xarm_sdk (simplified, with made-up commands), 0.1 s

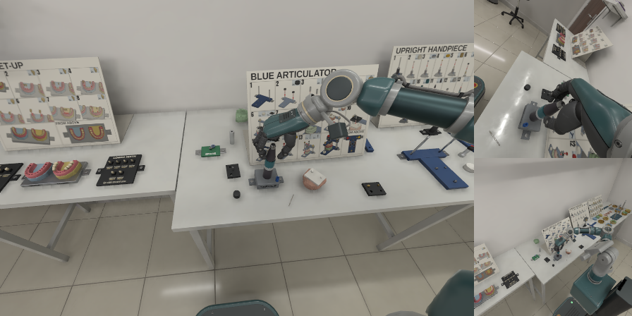R 467 -142 133, 0 4 -100, 22 97 4, 29, tips 15 25 124, 24 69 125, 7 69 125, -10 41 65, -22 39 59. Base. Head -6 49. Camera 130 -12 517, 65 -6 -75, -10 -100 0
arm.set_servo_cartesian([467.3, -141.8, 133.0, 177.6, -0.3, 167.0])
arm.set_gripper_position(261)
arm.move_thumb(14.9, 24.7, 124.3)
arm.move_index(23.8, 69.1, 125.5)
arm.move_middle(6.6, 69.2, 125.1)
arm.move_ring(-9.8, 40.5, 65.0)
arm.move_little(-21.6, 39.3, 59.1)
base.move(0.0, 0.0, 0.0)
head.move(-5.6, 48.8)

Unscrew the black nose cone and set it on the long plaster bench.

arm.set_servo_cartesian([468.1, -140.1, 134.2, 177.0, -0.1, 147.4])
arm.set_gripper_position(259)
arm.move_thumb(14.5, 24.2, 124.3)
arm.move_index(23.7, 69.6, 125.5)
arm.move_middle(6.7, 69.3, 125.2)
arm.move_ring(-9.9, 40.4, 65.2)
arm.move_little(-21.4, 39.3, 58.8)
base.move(0.2, 0.0, 0.0)
